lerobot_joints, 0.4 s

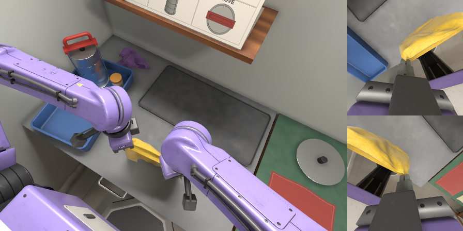R joints 149 26 60 122 -18 -83 46, 334 -49 240, -1 0 -100, 77 -64 0, 2. L joints 138 47 70 133 -24 -100 69, 318 121 239, 0 1 -100, -64 -77 -1, 3. Torso joints 683. Base. Camera 219 -79 798, 40 22 -89, 55 -84 4
{"right_j1.pos": 149.4, "right_j2.pos": 26.0, "right_j3.pos": 60.4, "right_j4.pos": 122.4, "right_j5.pos": -18.1, "right_j6.pos": -82.8, "right_j7.pos": 45.9, "right_grip.pos": 2, "left_j1.pos": 138.4, "left_j2.pos": 47.1, "left_j3.pos": 70.5, "left_j4.pos": 132.7, "left_j5.pos": -23.9, "left_j6.pos": -100.1, "left_j7.pos": 68.8, "left_grip.pos": 3, "t1.pos": 682.5, "forward.pos": 0.0, "left.pos": 0.0, "turn_left.pos": 0.0}

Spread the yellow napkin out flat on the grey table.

{"right_j1.pos": 149.2, "right_j2.pos": 31.0, "right_j3.pos": 56.4, "right_j4.pos": 126.5, "right_j5.pos": -22.8, "right_j6.pos": -80.9, "right_j7.pos": 43.9, "right_grip.pos": 0, "left_j1.pos": 135.2, "left_j2.pos": 40.3, "left_j3.pos": 70.5, "left_j4.pos": 130.8, "left_j5.pos": -28.4, "left_j6.pos": -94.3, "left_j7.pos": 69.6, "left_grip.pos": 0, "t1.pos": 682.7, "forward.pos": 0.0, "left.pos": 0.0, "turn_left.pos": 0.0}
